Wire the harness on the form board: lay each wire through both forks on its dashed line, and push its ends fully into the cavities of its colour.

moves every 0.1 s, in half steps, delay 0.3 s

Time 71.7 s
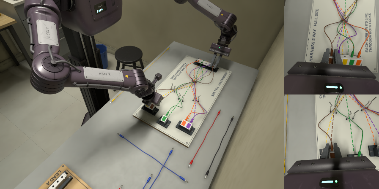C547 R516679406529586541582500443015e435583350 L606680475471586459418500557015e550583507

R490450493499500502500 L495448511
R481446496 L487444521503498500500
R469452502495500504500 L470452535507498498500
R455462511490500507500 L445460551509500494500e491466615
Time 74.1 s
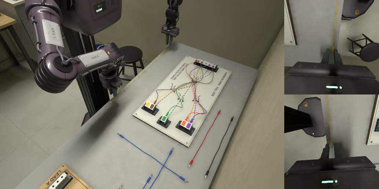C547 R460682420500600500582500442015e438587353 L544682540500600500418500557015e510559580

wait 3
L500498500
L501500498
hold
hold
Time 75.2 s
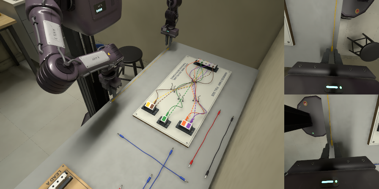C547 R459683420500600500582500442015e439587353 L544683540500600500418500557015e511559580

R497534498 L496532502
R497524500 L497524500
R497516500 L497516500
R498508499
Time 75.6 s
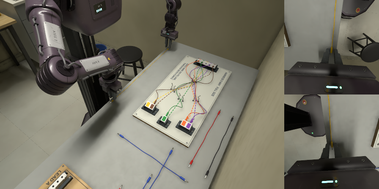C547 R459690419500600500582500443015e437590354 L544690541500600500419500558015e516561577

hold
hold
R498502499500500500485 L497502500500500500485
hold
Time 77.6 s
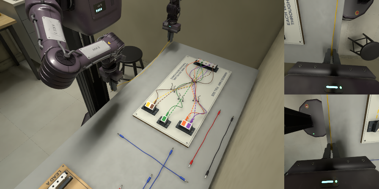C547 R463668421501600501582499442006e446574352 L548668535501600498420502559006e506558582

R527462490502506497500e496456495 L561460448493504500500
R531466488504506498500 L569464444493504500500e560510465
R532472486505508496500 L576470439492506497500
R533474485505508496500 L578474438492506497500
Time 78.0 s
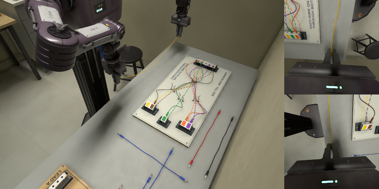C547 R469656419503600503579499439006e446561351 L561656524501600493422505562006e515559578

R533478485504506495500 L578476438492506497500
R533486485504506495500 L576482439492506497500
R532492486502506497500 L572490442491506499500
R533496489502506497500e502496501 L570494442491506499500
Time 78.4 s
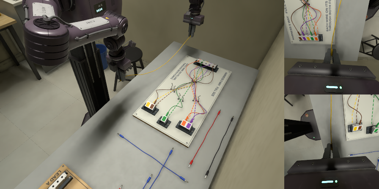C547 R477650416505600506576500435006e442558349 L579650511502599487424510565006e528562568

R535502489504508495500e500496500 L571500440492506497500
R537504487505508496500 L573502437491506496500
R537504487505506496500 L572502436491504496500
R535506489504506495500 L568504438492504497500
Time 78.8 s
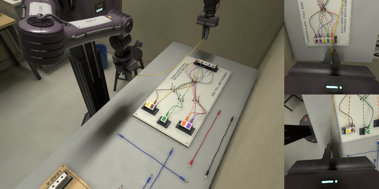C547 R485648413508599508572499431006e441557349 L596648498501598481427514567006e540564555

R531506491502506497500 L561504443494504498500
R526504494502506497500 L551504453494504498500
R518502496502504497500e503516500 L536502467495504496500
R510502497 L521498478
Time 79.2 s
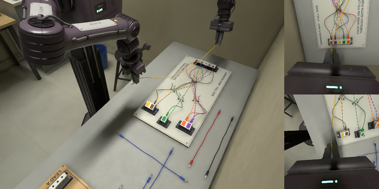C547 R494650410511599510569500427006e442558349 L612649484502597474430520569006e549566537

R504500498501502498500 L507496490
hold
hold
hold
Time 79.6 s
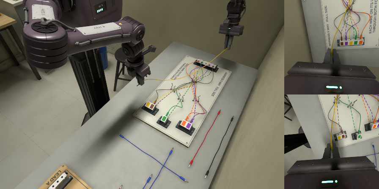C547 R498651409513599511567500426006e442560349 L620650477503596472432522570006e551566528

hold
hold
L493498500
hold
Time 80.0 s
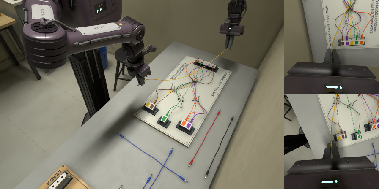C547 R498650409513598512566500425006e442560349 L620650478503596472432523570006e551566528

hold
hold
hold
R497520500 L496518499
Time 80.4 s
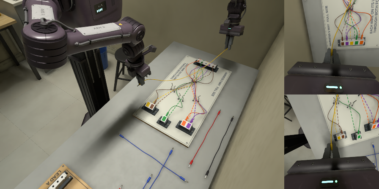C547 R498650409513598512566500425006e442560349 L620650478503596472432522570006e551566528

R497542500 L496540499
R496562499 L496562499
R497572500 L497572500
R497564500 L497562500498500499500
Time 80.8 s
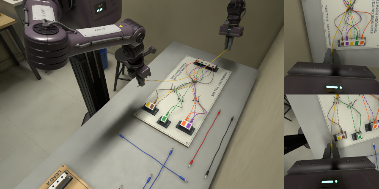C547 R498655409513598512566500425006e442563349 L619655478503596472432522570006e551568527

R500544500501498498500e506520505 L493542500499500502500
R512522504508494493500e499508502 L468520499497496510500
R529506508512488487500 L444506499493492520500
R536500512517484483500 L428498500491490526500
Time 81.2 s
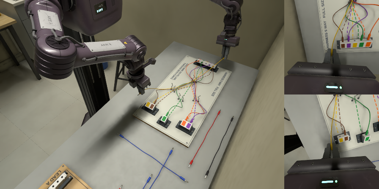C547 R499669409513598512567500426006e444570351 L620668477502596471432522570006e551575522

R541498515521482481500 L420498501492488531500e498502516
R547498514521482481500 L418496497491488533500
R542498513521482481500 L421496497491488533500
R533500509516486485500 L438500500492490524500
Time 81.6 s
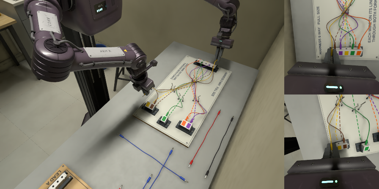C547 R507670412522594526575501434006e440572349 L606670477487593466424512563006e550576527

R521504505511490488500 L458504499495494516500
R506516502506496495500 L479516502
R495530494 L494530505
R490532493 L501532506500500500500
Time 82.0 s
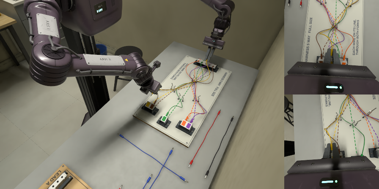C547 R515670415528587540582500443006e439575349 L593670477472587459418501557006e549578532

R493526492 L501526506
R495514496 L499512504
R496504499
hold
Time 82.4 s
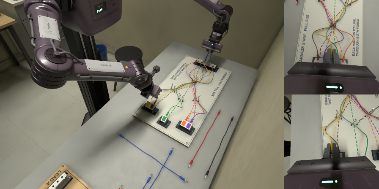C547 R514677413529587541582500443006e438578350 L593677478471587459418500557006e549581528

hold
hold
hold
R496500495 L497500500
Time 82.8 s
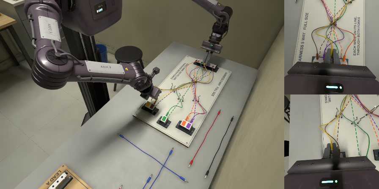C547 R514677413528587541582500443006e438579350 L594677479472587459418500557006e549581528

R493502492 L499500504
R491504489 L501502506
R491506489 L503504510
R491506491e503494500 L501504508
R490504493e503494500 L500502507
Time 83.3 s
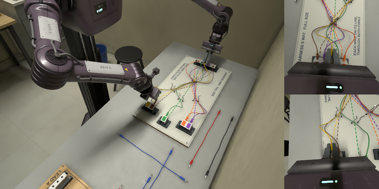C547 R513678412528587541582500443006e437579350 L594678479471587459418500557006e549581526

L500502507
L499500504
R495502496
hold
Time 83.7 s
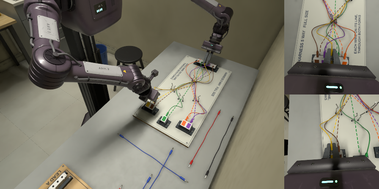C547 R512679411529586541582500443006e437578350 L595679480471586459418500557006e549582524

hold
R493504492 L501502506
R491506489 L503504510
R487510483 L507510515
R486512482 L507512518
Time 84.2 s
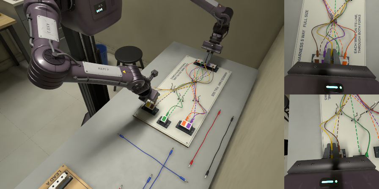C547 R512679410529586541582500443006e437578349 L595679481471586458418500557006e549582523

R485514479 L509512519
R484516478 L510514520
L509512519
hold
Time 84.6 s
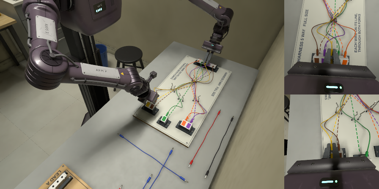C547 R511679409530585543582499443006e435578349 L596680482470585457418500557006e550583518

R491508489 L505506511
R493504492 L501504506
R497502498 L496500502
R499498502 L494496498
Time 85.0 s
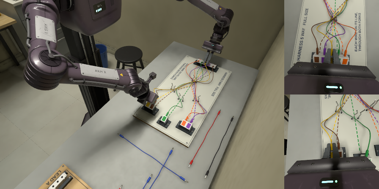C547 R511680409530585543582500443006e435579349 L596680482470586458418500557006e550584517

R500498503
hold
hold
R499496502501500498510 L495496496498500499510
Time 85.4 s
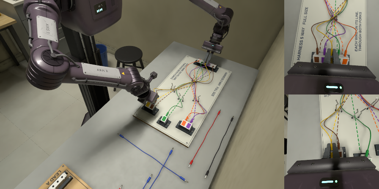C547 R511680409528587541582500443006e436578349 L596680482471587459418500557006e549583522

R499496502501500498509 L495496496498500499509
hold
hold
L494496498
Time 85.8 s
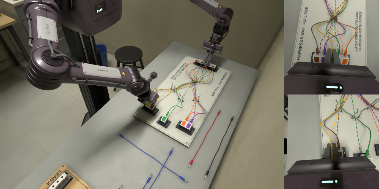C547 R511680409528587541582500443006e436578349 L596680482472587459418500557006e549583522

R497500500
R497488498 L495486504
R495468494 L498466506
R493448492500500500540 L500444507500500500540
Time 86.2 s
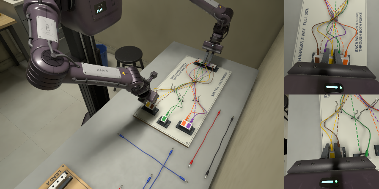C547 R511680409529587541582500443015e436578349 L596680482472587459418501557015e549583522

R492432494500500500540 L496430505500500500540
R495418496500500500540 L496418502500500500540e505454531
R496410499500500500540e489454492 L494408501500500500540e504442532
R497416500500498500540 L494414501500500500540e502446524
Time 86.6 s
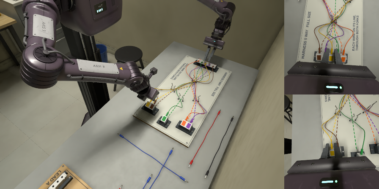C547 R511669408529587541582500443015e432573347 L597669483472587459418501557015e550577529

R497434500500498500540 L494432501500500500540e503458510
R498460499500500500540 L496458499502500501540e502474497
R498482499500500500530 L496482499502500501527
L494496498499502502500
